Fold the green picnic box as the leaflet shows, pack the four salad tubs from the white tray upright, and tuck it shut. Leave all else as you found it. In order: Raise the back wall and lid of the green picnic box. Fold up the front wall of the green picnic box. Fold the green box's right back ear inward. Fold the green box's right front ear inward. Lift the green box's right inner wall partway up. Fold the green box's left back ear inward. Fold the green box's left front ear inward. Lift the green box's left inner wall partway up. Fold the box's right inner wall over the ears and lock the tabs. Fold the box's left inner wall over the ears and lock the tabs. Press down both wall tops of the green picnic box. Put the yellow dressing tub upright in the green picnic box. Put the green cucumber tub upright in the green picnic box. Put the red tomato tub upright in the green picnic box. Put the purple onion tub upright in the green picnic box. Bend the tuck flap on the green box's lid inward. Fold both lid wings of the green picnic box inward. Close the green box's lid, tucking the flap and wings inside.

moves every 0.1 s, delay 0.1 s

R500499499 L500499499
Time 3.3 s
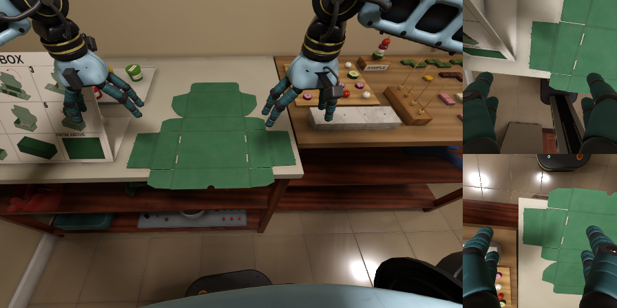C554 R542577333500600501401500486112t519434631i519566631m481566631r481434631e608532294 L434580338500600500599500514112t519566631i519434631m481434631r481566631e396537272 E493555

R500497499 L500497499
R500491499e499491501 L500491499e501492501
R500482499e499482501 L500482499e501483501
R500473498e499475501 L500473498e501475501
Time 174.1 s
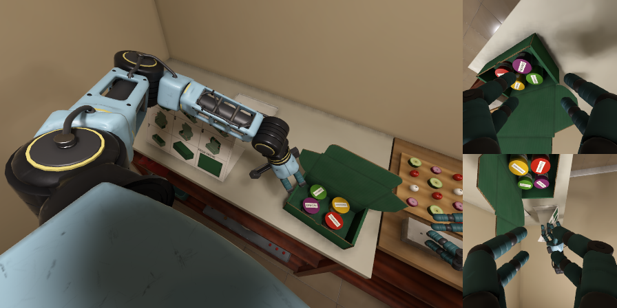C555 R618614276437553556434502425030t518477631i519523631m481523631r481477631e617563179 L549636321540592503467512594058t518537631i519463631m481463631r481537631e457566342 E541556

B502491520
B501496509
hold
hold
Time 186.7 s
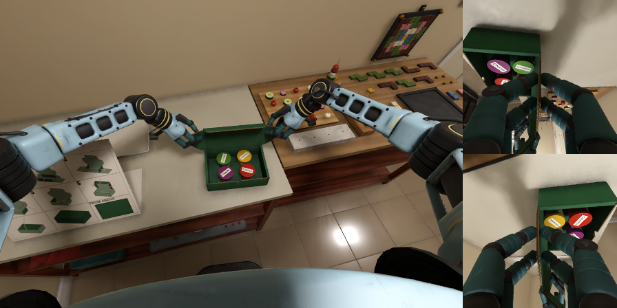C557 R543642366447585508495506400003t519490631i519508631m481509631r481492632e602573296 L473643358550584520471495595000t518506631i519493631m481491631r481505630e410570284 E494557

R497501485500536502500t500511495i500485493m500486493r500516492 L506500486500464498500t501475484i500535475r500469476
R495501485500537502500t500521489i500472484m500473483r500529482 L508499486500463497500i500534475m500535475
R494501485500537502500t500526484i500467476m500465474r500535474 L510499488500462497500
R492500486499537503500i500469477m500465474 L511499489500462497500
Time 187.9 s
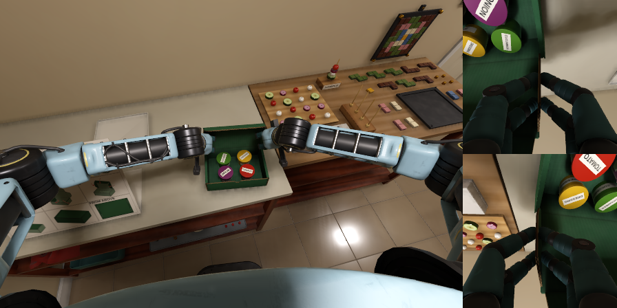C557 R536643358488582556403501477000t518492630i519504629m481507630r481494631e608577289 L482643351499582557400499498000t519505630i519493630m481493630r481505630e415577285 E494557

R489499498500525501500e475512512 L510499499500476499500
R492499498500517501500 L507499498500484499500
R495499499501510500500 Lt500476485m500532476r500467475
L502499498500496500500
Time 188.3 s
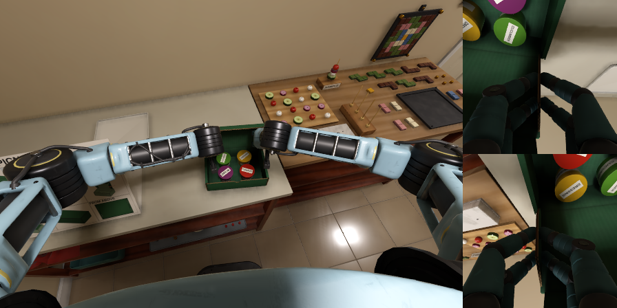C557 R534643357502582557400499505000t518492630i519504629m481507630r481494631e600581292 L484643352485582555404501471000t519505630i519493630m481493630r481506630e425581287 E494557

hold
R498499499
hold
L501499498
R499499499500497500500t500513494i500483490m500481489r500519489 L500499498500503500500t500487493i500519490m500518490r500481489
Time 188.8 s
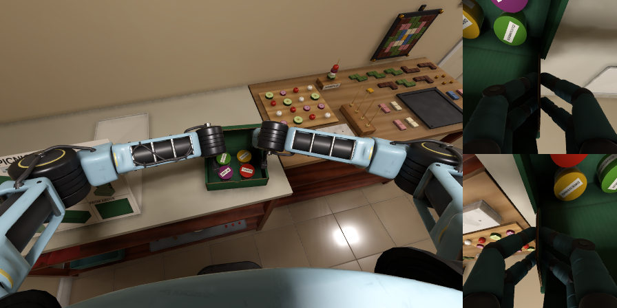C557 R533643357504582557400499508000t518492630i519504629m481507630r481494631e599582293 L484643352483582555405501469000t519505630i519493630m481493630r481505630e427582288 E494557

R500499499500494499500t500499500i500499500m500501500r500501500 L499499498500506500500t500501500i500501500m500499500r500499500
R503499499500487499500t500498500i500502500m500502500r500498500 L497499497500513501500t500502500i500498500m500498500r500502500e487492499
R507500499500479499500t500496500i500504500m500504500r500497500 L493499497499521501500t500504500i500496500m500496500r500504500
R511498499500472499500t500490500i500513500m500512500r500489499 L489498496499528502500t500510499i500490499m500489500r500509499
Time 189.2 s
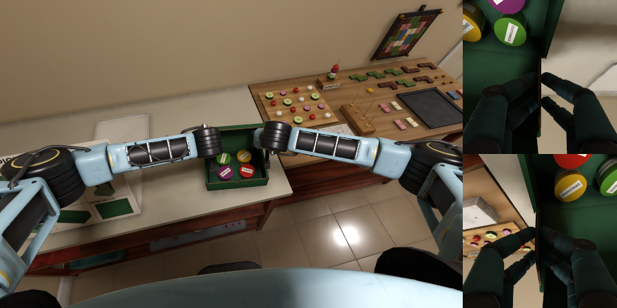C557 R534643357499582558400499499001t518488631i519506630m481508631r481491632e600581293 L484643352488582557403501478001t519509631i519491631m481491630r481509631e425581287 E494557

R514495498500466498500t500476500i500526501m500523501r500474499 L486495495499534502500t500524499i500478500m500477501r500524499
R517489497500464498500t500474499i500523501r500477499 L483489493500537502500t500529498i500474500m500475500r500527499
R519482495500463498500t500482499m500514500r500486500 L481483490500537502500t500526498m500481500r500520500
R522475492500466499500t500498500 L479475487500534501500t500509500i500489500
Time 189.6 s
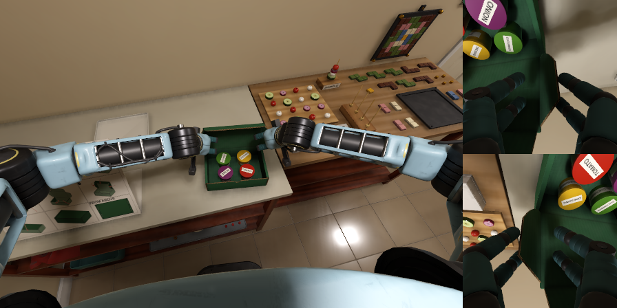C557 R538641357479582553408502461047t518464631i519528631m481528632r481469631e610575288 L480641350508582557401498517048t519535630i519470631m481470631r481531631e413576284 E494557

R523467489500471500500t500505500 L478467484499529501500t500499501
R522466490498479501500t500506501e522471483 L480465484496521499500
R519471493494488502500 L485468486492512497500t500497501
R513479498487499505500 L491473491485503493500
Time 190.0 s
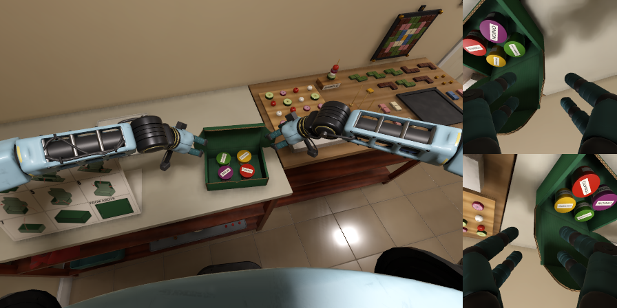C557 R545631354464583544424502435049t518467631i519532631m481532631r481467631e619566282 L474631345525583550411498547058t519538631i519463631m481463631r481537631e399566277 E494557

R508488502480509508500t500501500 L497478495478494489500
R505494507473517511500 L501480499471486486500
R503497510467523513500 L504480500466482484500e511493513
R503497511463526514500 L506481501465482483500e514496515
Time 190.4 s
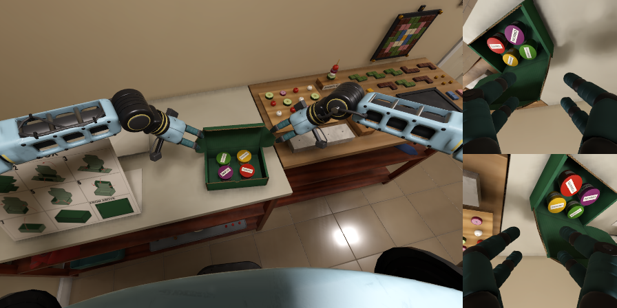C557 R548627355460587528419480445048t518468631i519532631m481532631r481467631e620562282 L473623343533589531410520537058t519537631i519463631m481463631r481537631e397561276 E494557

R503497511462528515500 L508484502469484485500
R503497510463527515500 L511490506477488488500
R502498509465526514500 L514497512485492493500
R499500510471522511500 L514502513492496496500
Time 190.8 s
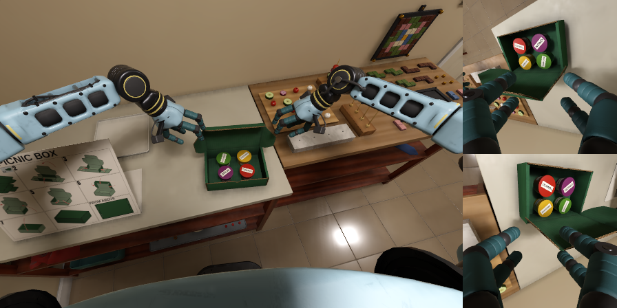C557 R549627358450586503414450489048t518468631i519532631m481532631r481467631e614564289 L476619344544589507411544510058t519537631i519463631m481463631r481537631e402560281 E494557

R493503512478516508500 L511503511
R487505514486510505500
R484506513493506503500
R486504509
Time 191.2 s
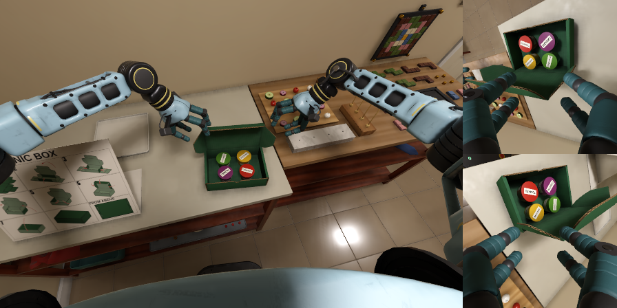C557 R547628362441580491420443518048t518468631i519532631m481532631r481467631e605567295 L479620348546589504411546506058t519537631i519463631m481463631r481537631e407562285 E494557

R492502504500501500500
hold
R500500499
hold
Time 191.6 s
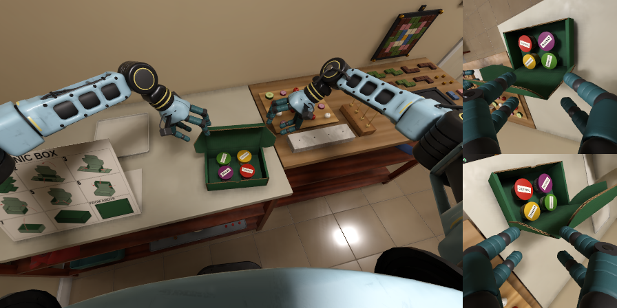C557 R544629364440580491421443520048t518468631i519532631m481532631r481467631e601568298 L479620348546589504411546506058t519537631i519463631m481463631r481537631e407562285 E494557

hold
R500500498 L499507501
R500501497499501500500 L499514502500501500500
L500520498
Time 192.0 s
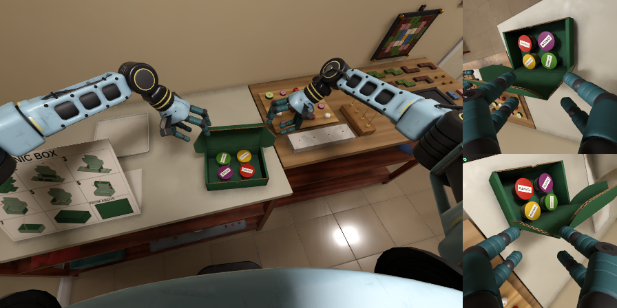C557 R544629364440580491420443520048t518468631i519532631m481532631r481467631e601569298 L479621348546589504411546506058t519537631i519463631m481463631r481537631e407562285 E494557

R499502498498501500500 L501521492
R499502499 L501522488
R498503498 L500524487
R496506497 L500525490
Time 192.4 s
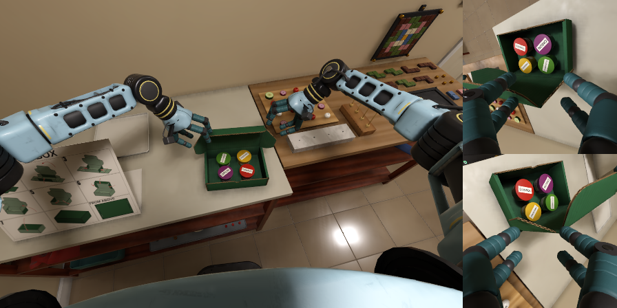C557 R544630364440580490421443522048t518468631i519532631m481532631r481467631e601569298 L479628346546589504411546507058t519537631i519463631m481462631r481537631e408565284 E494557

R494508496 L501526493e504508500
R490509495 L503521497m500502501
R487509494 L507515499501501501500m500503501
R482508493502500500500 L513509500
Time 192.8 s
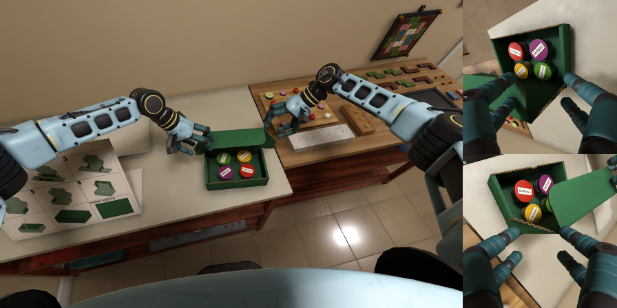C557 R542633364440580490421443522048t518468631i519532631m481532631r481467631e600570299 L480636345547588504412547507058t519537631i519463631m481461631r481537631e408568284 E494557

R479507492503500500500 L518506501m500503501
R478505491504500500500 L521504501m500503501
R480504490504500500500 L521504500501501502500m500503501
R483504490505500500500 L519504498m500503501
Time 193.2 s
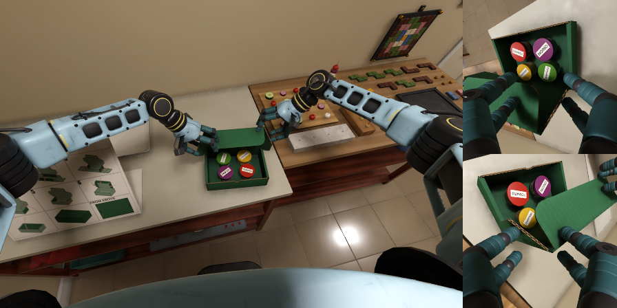C557 R535635361440580493420443520048t518468631i519532631m481532631r481467631e600571298 L485637345547588504412546509058t519537631i519463631m481463631r481538631e411569286 E494557

R486504489507500501500 L515504496502502502500r500498500
R491505487509500502500 L511506492503503502500
R496506485512500502500 L507508488504504503500r500497500
R500507482515500502500 L505510485505505504500m500501500r500496501
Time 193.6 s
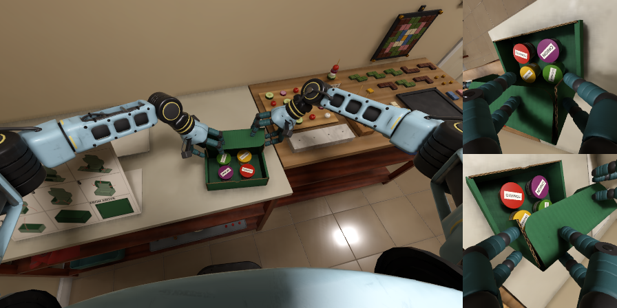C557 R531637358440580500421441514048t518468631i519532631m481532631r481467631e603572296 L490639344545589506411544512058t519537631i519463631m481464632r481539631e414570287 E494557

R502508480517500502500 L503512483506505504500
R503510478518500502500i500500501 L502514483506506505500
R503511478518500502500i500499501 L502515482506506505500r500495500
R503512479517501502500t501501500 L502516483506506506500m500501500r500495500
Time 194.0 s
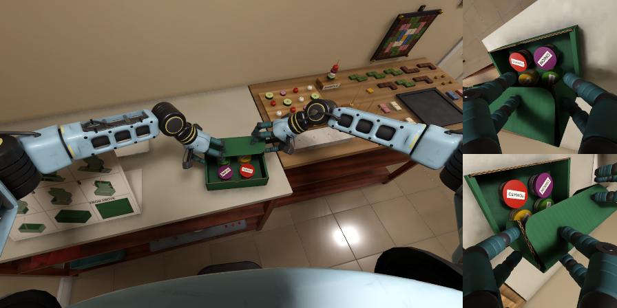C557 R532640352439577515422438502050t518468631i519533631m481532631r481467631e611572289 L490643339541591510410538521058t519537631i519463631m481464631r481539631e412570286 E494557

R502513480516501503500 L501516484506505506500r500494500
R501514480513499502500 L501517486506505506500m500500499e502500501
R500515481511498501500i500497500 L501518486506505506500
R500516483508496499500 L501520487506505507500
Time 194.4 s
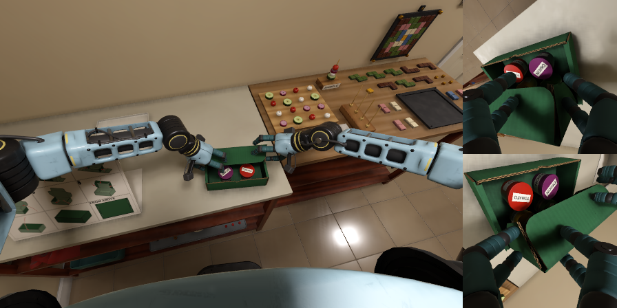C557 R533644346437572529423436491049t519467631i519533632m481532631r481467631e617572282 L490648334536592514409531529058t519537631i519463631m481462631r481538632e411571286 E494557

R499517484506494497500i500499499 L501521487506504508500m500502500r500494499
R498515486502490494500t500502500e496501505 L501521488507504511500
R497514487498487492500 L501520490508503513500
R497512490495485489500t499502500 L501518492509502515500m500503501
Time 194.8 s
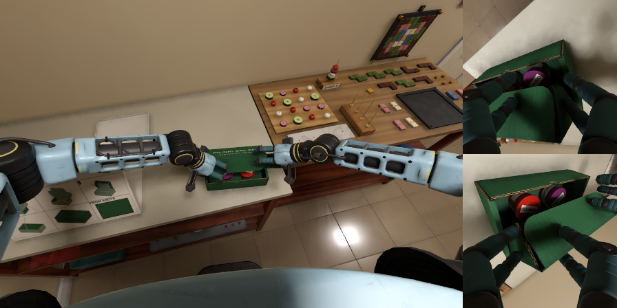C557 R532650341437573528422440481048t519467631i519532631m481532631r481467631e618573280 L490655330527594519408519535058t519537631i519463631m481461630r481537631e413572286 E494557

R498510491493485489500r500501500 L501516493509501517500m500504501
R499509493493487489500t499502499 L502512494509500517500
R499508493493490490500 L502510495509499516500
R498509494493494491500r500504499 L502507496509498514500m500504500
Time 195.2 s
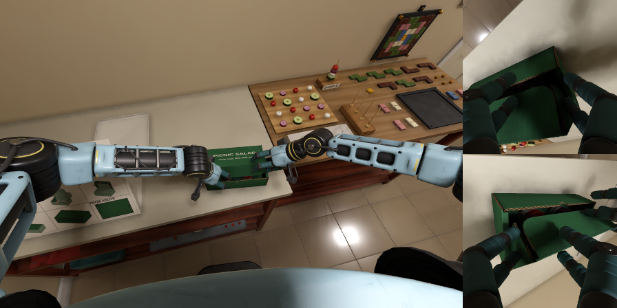C557 R532654338444581513419448472047t518468631i519532631m481532631r481465632e614573284 L490661327510595528407499537058t519537631i519463631m481462631r481537631e419574288 E494557

R498508493493497491500t500501500 L502505496508498514500
R498508493494500488500t500500501r500506499 L501502495507498512500m500504500
R499506492495502484500t500499500 L499499494506498510500
R498504492496504479500r500506499 L497497492505498507500
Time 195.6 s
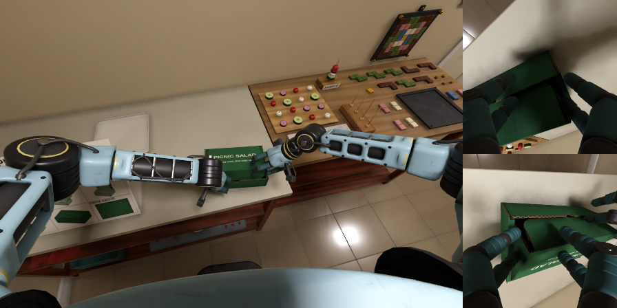C557 R532656336453588505415456473046t518469631i519532631m481532631r481466631e611574288 L490663326495593536408482535058t519537631i519463631m481462631r481538631e426576290 E494557

R498503492496505475500t501499500r500506499 L495495490504498505500
R497501493497506473500m500500501r500505500 L495495486
R496500495498506472500 L494493483m500499500
R495500495499506476500 L487489485m500498500e488491500
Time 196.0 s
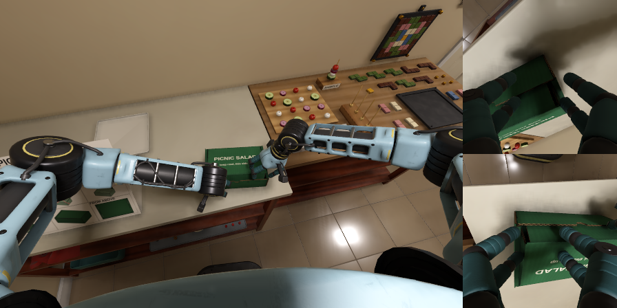C557 R533657334478597503404479479048t519468631i519532631m481532631r481470631e605573294 L489662323490591539408476532058t519537631i519463631m481466631r481535631e427577290 E494557

R493501495500505481500r500499500 L480484488m500497500r500501500
R488504494500504488500r500497500 L472480491r500503500
R484508493500503493500e477504511 L468478492r500504501
R484511494r500497500 L465479498496500497500
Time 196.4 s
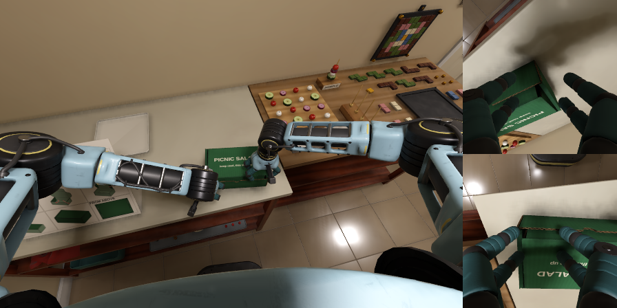C557 R530658332498600503401498485048t519468631i519532631m481531631r481470631e596573300 L482656319490591540408476532058t519537631i519463631m481463631r481534631e421573290 E494557

R487513495m500502500 L463482506490500492500r500502500
R491514495 L461486515482500486500
R494514496501500500500m500503500 L460488523476501480500
R496511497 L460489530473501476500
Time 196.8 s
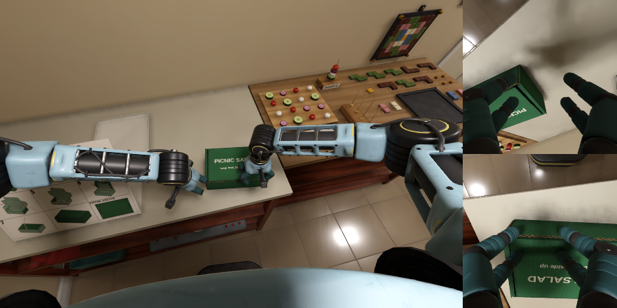C557 R526663331499600503401500486048t519468631i519532631m481530631r481468631e591575302 L470651321499596527407489535058t519537631i519463631m481463631r481537631e407566284 E494557

Rm500504500 L463489533472500474500
L469490531475500475500
R501500499 L477492526479500479500
R501492499m500505501r500500501 L486495516487500485500
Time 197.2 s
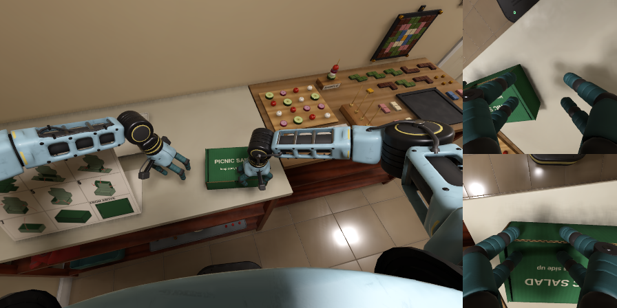C557 R526664331499600504401500486048t519468631i519532631m481531631r481468631e590576302 L458648330526596496409526533058t519537631i519463631m481463631r481537631e400563278 E494557

R501484499 L494497508
R501478499m500501500 L498498501498500497500
R501479498m500498500
R500485499 L500499498
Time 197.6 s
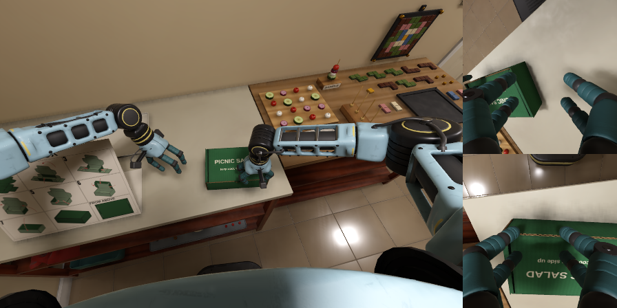C557 R526660330499600504401500486048t519468631i519532631m481534631r481468631e591575301 L456647333536593488412538530058t519537631i519463631m481463631r481537631e401565278 E494557

hold
hold
hold
hold
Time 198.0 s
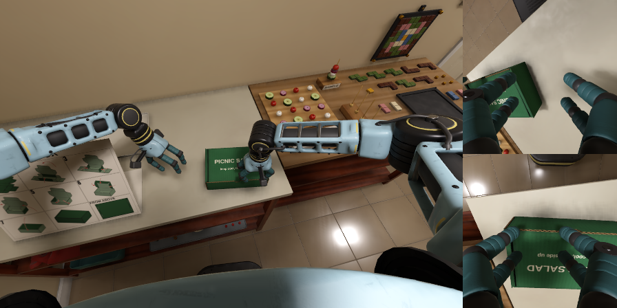C557 R526657330499600504401500486048t519468631i519532631m481533631r481468632e592573302 L456647333536593488412538530058t519537631i519463631m481463631r481537631e401565279 E494557

hold
R503495498t500488500i500512500m500512499r500488499 Lt500512500i500488500m500488500r500512500
R506490499t500483500i500517500m500516499r500484499
R513484501500498502500m500514500 Lr500510500
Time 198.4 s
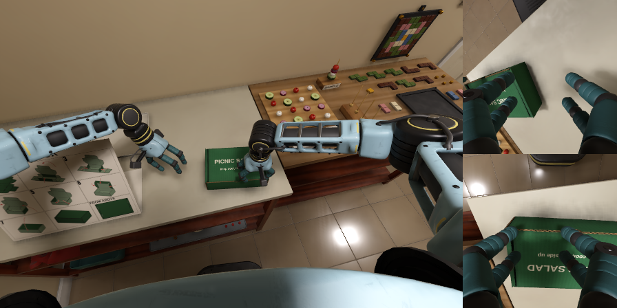C557 R526656330499600504401500486058t519462631i519537631m481537631r481463631e592573302 L456647333536593488412538530068t519543631i519458631m481458632r481542631e401565279 E494557

R522481504498496504500i500509500m500508500r500492500
R533483509497492507500
R542487513495489510500
R548492515494487513500
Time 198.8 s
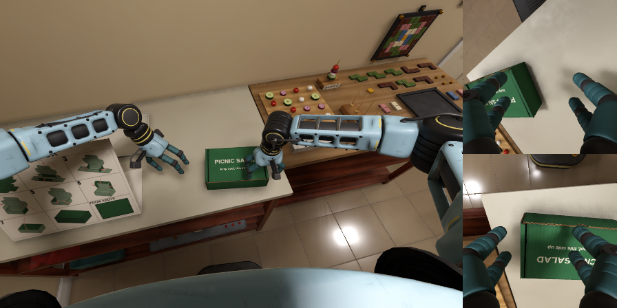C557 R534651332494600502402494480081t519451631i519548631m481548631r481452631e600570299 L456647333536593488412538530081t519549631i519452631m481451631r481548631e401565279 E494557

R551494516494486514500
R552495517494486514500
R551494517494485514500
R547495516494486513500
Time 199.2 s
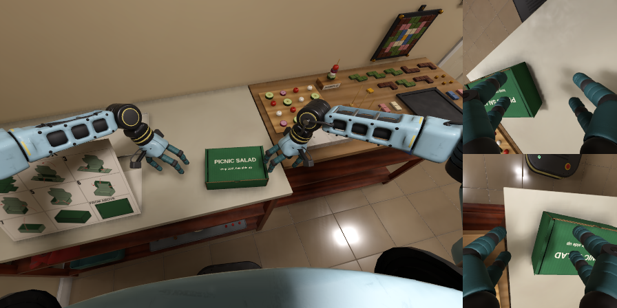C557 R550649338479597492409477466081t519451631i519549631m481548631r481452631e610567291 L456647333535593488412538530081t519549631i519451631m481451631r481548631e401565279 E494557

R541495513495488512500
R530496510497491509500
R520497506498494506500
R511499502
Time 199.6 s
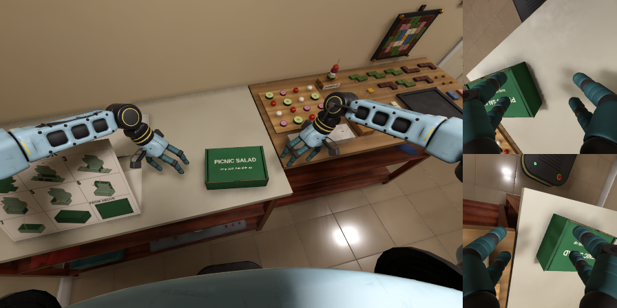C557 R563647343468593483418464456081t519451631i519549631m481548631r481452631e613567288 L456647333535593488412537530081t519549631i519451631m481451631r481548631e401565278 E494557

hold
hold
hold
hold
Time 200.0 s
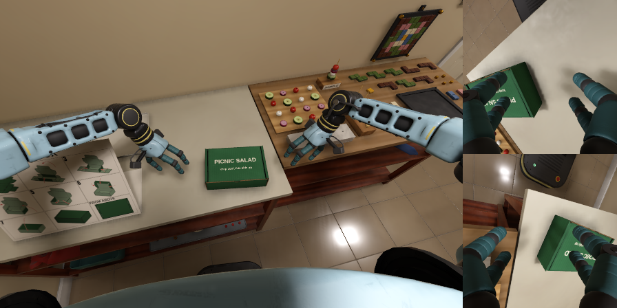C557 R565647343467593482419462455081t519451631i519549631m481548631r481452631e613567288 L456647333535593488412537530081t519549631i519451631m481451631r481548631e401565279 E494557

hold
hold
hold
hold
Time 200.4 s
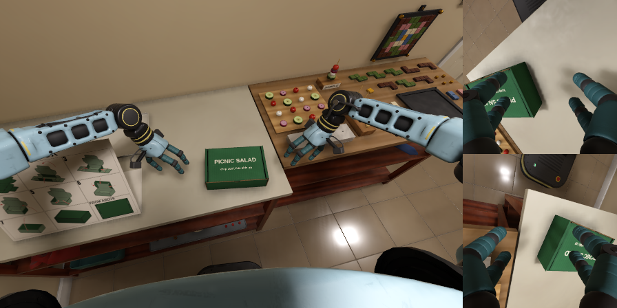C557 R565647343467593482419462455081t519451631i519549631m481548631r481452631e613567288 L456647333535593488412537530081t519549631i519451631m481451631r481548631e401565279 E494557

hold
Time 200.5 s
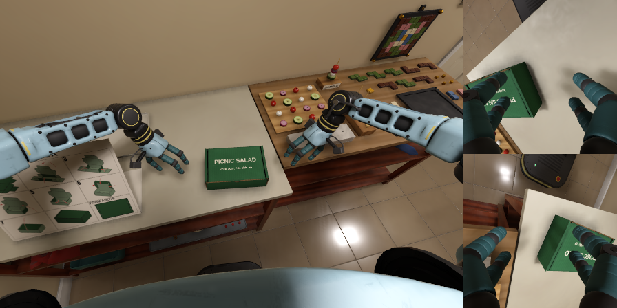C557 R565647343467593482419462455081t519451631i519549631m481548631r481452631e613567288 L456647333535593488412537530081t519549631i519451631m481451631r481548631e401565279 E494557

hold
R500499499
done
